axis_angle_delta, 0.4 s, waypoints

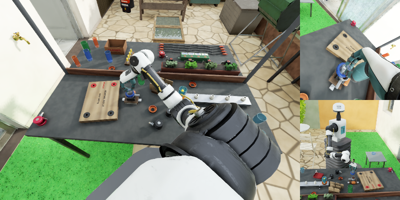R 489 -297 959, 0 0 -100, 58 82 0, 11, tips 15 32 124, 24 59 125, 6 57 125, -10 43 56, -22 42 50. Base. Head -43 54. Camera 47 -55 1530, 43 -40 -81, -68 -73 0

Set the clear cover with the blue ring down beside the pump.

position: -8.2 6.0 -1.2; rotation: -0.01 -0.01 -1.00 12.2; gripper: 0.0; thumb: 0.2 2.1 -0.7; index: -0.2 -1.1 -0.4; middle: 0.0 -0.9 -0.5; ring: 0.0 0.0 0.0; little: 0.0 0.0 0.0
base: 0.0 0.0 0.0
